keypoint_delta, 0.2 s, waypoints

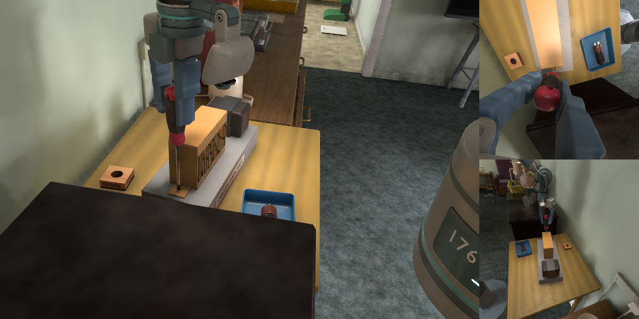R -69 304 564, 1 100 0, 73 -1 -68, 31. Base. Camera 519, 4 56 83, 100 -7 0

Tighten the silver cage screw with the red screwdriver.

R496504496523501504474501495 B500500500
